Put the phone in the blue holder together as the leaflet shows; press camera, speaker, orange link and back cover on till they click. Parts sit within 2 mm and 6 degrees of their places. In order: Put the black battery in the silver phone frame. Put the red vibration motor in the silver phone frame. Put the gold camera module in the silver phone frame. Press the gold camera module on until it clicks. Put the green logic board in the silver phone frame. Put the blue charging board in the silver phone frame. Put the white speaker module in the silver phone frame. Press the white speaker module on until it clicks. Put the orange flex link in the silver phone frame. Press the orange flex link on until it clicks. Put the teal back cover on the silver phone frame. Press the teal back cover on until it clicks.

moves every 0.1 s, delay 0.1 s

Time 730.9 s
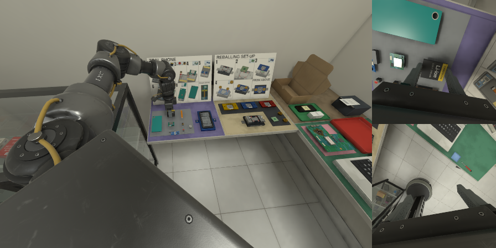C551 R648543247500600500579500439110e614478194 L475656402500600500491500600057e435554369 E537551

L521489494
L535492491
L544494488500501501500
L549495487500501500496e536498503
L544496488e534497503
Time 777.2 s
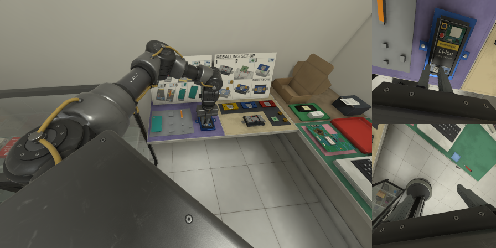C551 R648543247500600500579500439110e614478194 L527652377500600500600500509020e474553367 E537551

L452497523
L452501523
L452504523
L454507521
L462508517
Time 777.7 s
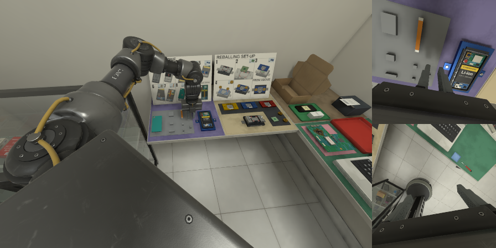C551 R648543247500600500579500439110e614478194 L506651388500600500600500509020e456552370 E537551

L474508512
L487505506
hold
hold
hold
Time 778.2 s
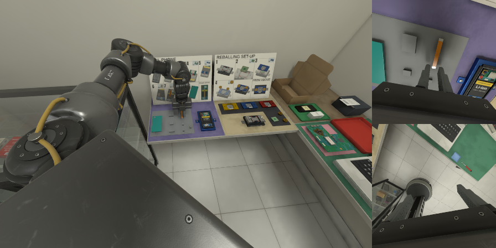C551 R648543247500600500579500439110e614478194 L495654393500600500600500509020e447553370 E537551

L500500500
L500503500
L500509500e503501499
L500512500
L500510500
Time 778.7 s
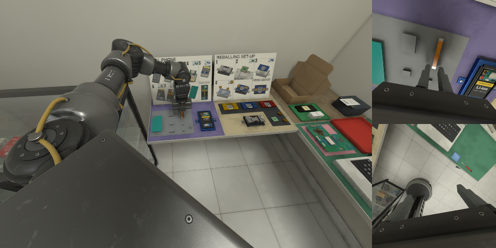C551 R648543247500600500579500439110e614478194 L495655393500600500600500509020e448554370 E537551

L500506500
hold
hold
hold
L500499500500500500488
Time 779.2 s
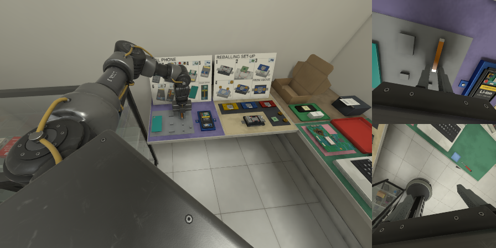C551 R648543247500600500579500439110e614478194 L494658393500600500600500509020e449555370 E537551

hold
hold
L500500500
hold
hold
L500500500500500500497
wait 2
L500492500
L502484499
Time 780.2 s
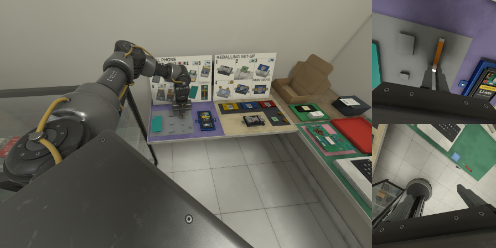C551 R648543247500600500579500439110e614478194 L495658393500600500600500509009e449555370 E537551

L511482496
L522486491
L536490486
L546492484
L551496482
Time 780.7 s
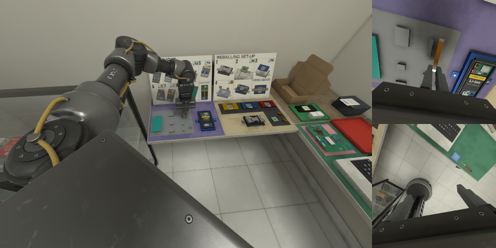C551 R648543247500600500579500439110e615478194 L502651390500600500600500509009e453552370 E537551

L552498481
L551502481
L550504481
L540507485
L528508490e528505492
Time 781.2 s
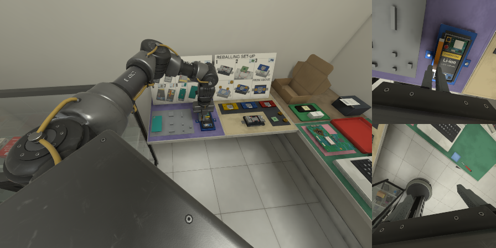C551 R648543247500600500579500439110e614478194 L526651381500600499600501509009e474554367 E537551

L514508496
L505508499
L499506499
L499503500
hold
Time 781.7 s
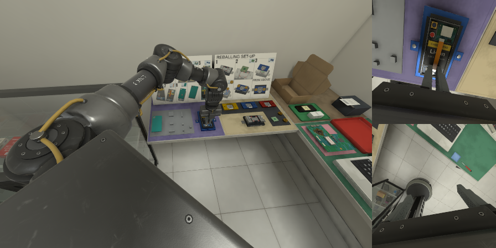C551 R648543247500600500579500439110e614478194 L534655378500600499600500509009e482556365 E537551

hold
hold
L500500500500500500506
hold
hold
hold
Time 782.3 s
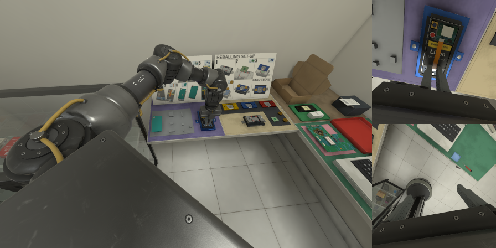C551 R648543247500600500579500439110e614478194 L534655379500600499600500509015e482556365 E537551

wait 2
L499497500
L499495501500500500485
L499495508
L498497515
L498499520
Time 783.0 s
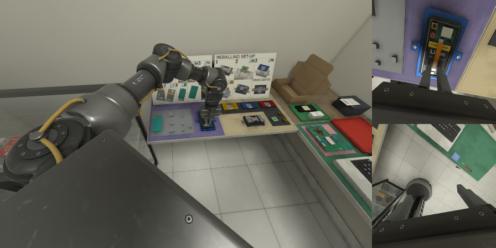C551 R648543247500600500579500439110e614478194 L534654379500600499600500509011e482556365 E537551

L498501520
L499504513
L499506506
L500507501
L500508500
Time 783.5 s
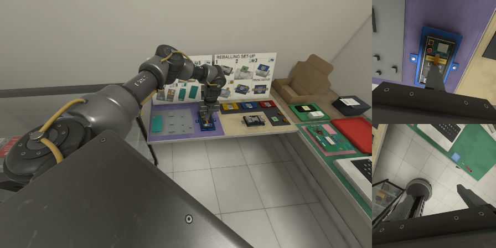C551 R648543247500600500579500439110e614478194 L533655387500600499600500509000e484557364 E537551

L500509500
L500511500
L500511500
hold
hold
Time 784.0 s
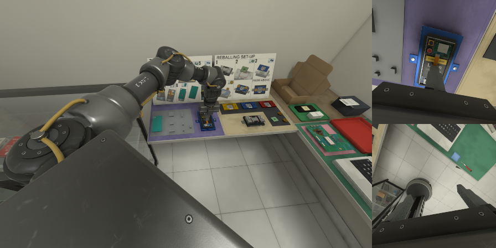C550 R648543247500600500579500439110e615478195 L533655388500600500600500509000e484558365 E537551

L500501500
L498492500500500500540
L488488499500500500540
L475488498500500499540
L458491496500500500540
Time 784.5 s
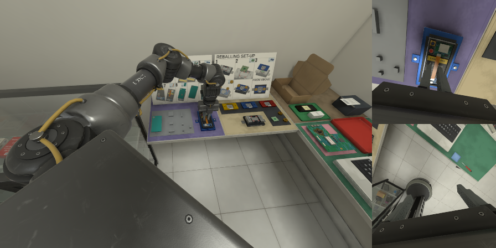C551 R648543247500600500579500439110e614478193 L530653386499600500600501509022e481555365 E537551

L448493496500500500540
L443496496500500500528e443490510
L442498496e442491506
L443498495
L442499495
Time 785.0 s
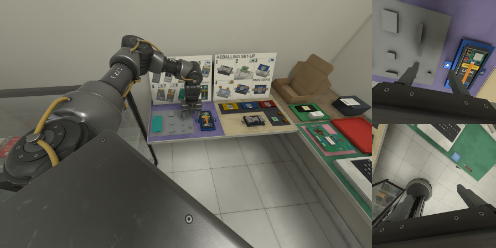C551 R648543247500600500579500439110e614477194 L505650385500600501600500509072e457551370 E537551

L442500496
L442502496
L442504495
L442505495
L442506495
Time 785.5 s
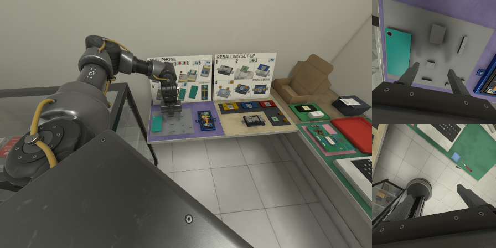C551 R648543247500600500579500439110e614477194 L478650383500600500600500509072e430550368 E537551

L444506496e453500483
L455506496
L469505498
L485503499
hold
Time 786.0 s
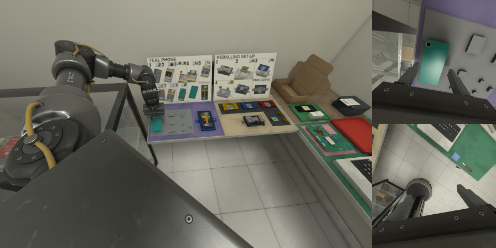C551 R648543247500600500579500439110e615478194 L456653382500600500600500509072e410551361 E537551

L500500500
hold
hold
L500506500
L500511500
L500512500
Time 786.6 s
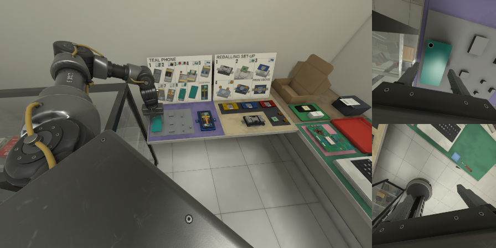C551 R648543247500600500579500439110e614478194 L455654382500600500600500509072e409552360 E537551

L500508500
L500504500
hold
hold
L500500500500500500483
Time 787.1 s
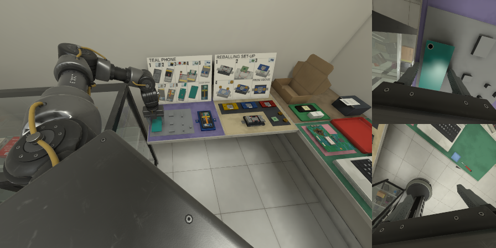C551 R648543247500600500579500439110e614478194 L455658382500600500600500509072e410553361 E537551

hold
hold
hold
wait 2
L500491500500500500494
L502484500
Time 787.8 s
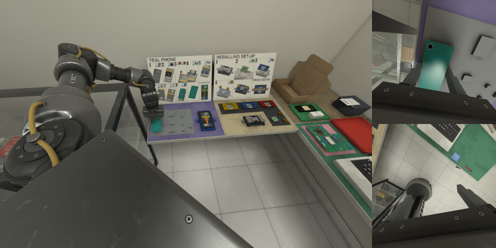C551 R648543247500600500579500439110e614478194 L455658382500600500600500509059e410553361 E537551

L512483501
L525489502
L541493504
L552494505
L557495505e551495518
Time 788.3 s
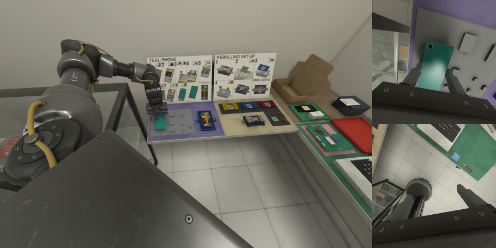C551 R648543247500600500579500439110e615478194 L464652382500600500600500509059e415551363 E537551

L558495505
L557496506
L558497506
L557498505
L558499505
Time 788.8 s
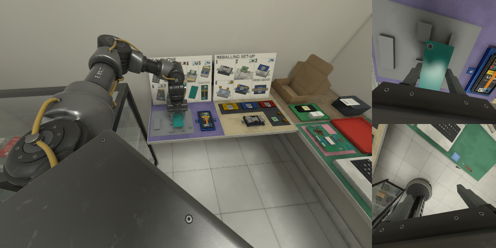C551 R648543247500600500579500439110e614478194 L491650385500600500600500509059e441550370 E537551

L557500505
L557501506
L558501506
L556502505
L545503504
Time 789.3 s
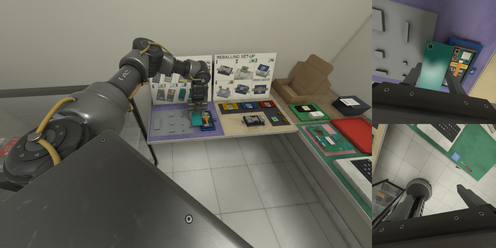C551 R648543247500600500579500439110e614478194 L519650387500600500600500509059e468553369 E537551

L531504503
L515506502
L505507501
L500506500
hold
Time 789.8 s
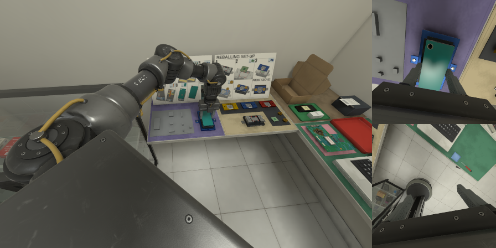C551 R648543247500600500579500439110e614478194 L533653388500600500600500509059e483556364 E537551

hold
hold
L499500500
hold
hold
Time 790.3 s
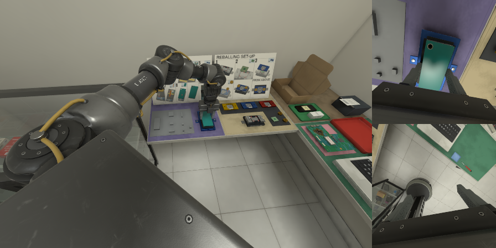C551 R648543247500600500579500439110e614478194 L533653388500600500600500509059e483557364 E537551

L499500500
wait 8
L501499500
hold
hold
hold
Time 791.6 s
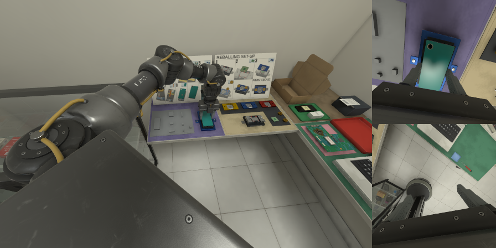C551 R648543247500600500579500439110e614478194 L533653389500600500600500509059e483557364 E537551

L500502499
L500504499
L500504500
L500502501500501500510
L500500500500501500506
hold
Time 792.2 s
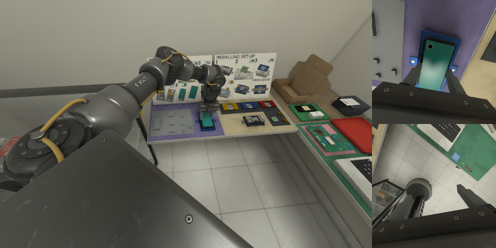C551 R648543247500600500579500439110e614478194 L533655388500600500600500509059e484558364 E537551

hold
hold
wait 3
L500497500
L499494500e499493501
Le499493501
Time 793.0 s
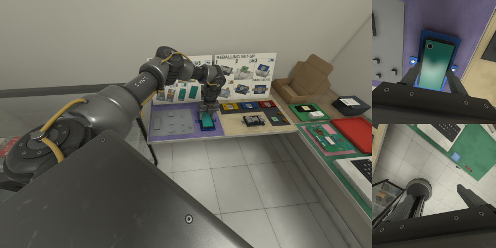C551 R648543247500600500579500439110e614478194 L533654388500600500600500508065e484557364 E537551

hold
L500500500
hold
L500500500500500500471
hold
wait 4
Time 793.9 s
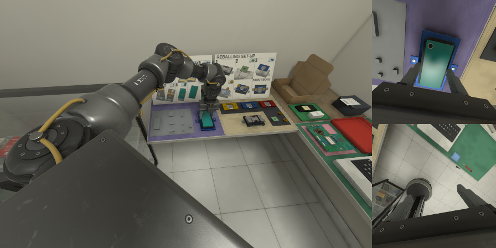C551 R648543247500600500579500439110e614477194 L532653388500600500600500508065e483555364 E537551

hold
hold
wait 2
L500501500
L500503500
L500507500
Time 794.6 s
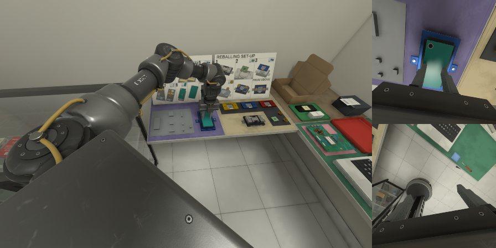C551 R648543247500600500579500439110e614477194 L532653388500600500600500508036e483555364 E537551

L500510500
L500511500
L500514500
L500516500
hold
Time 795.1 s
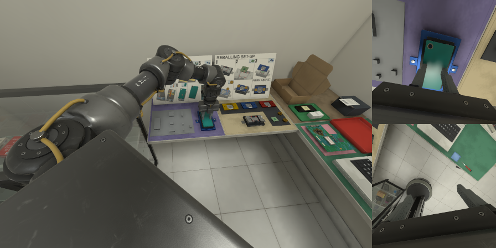C550 R648543247500600500579500439110e615478195 L533654389500600501600500508036e485557365 E537551

hold
L499501500
L499487499500500500540
L500470495500500500540
L501456490500499500540
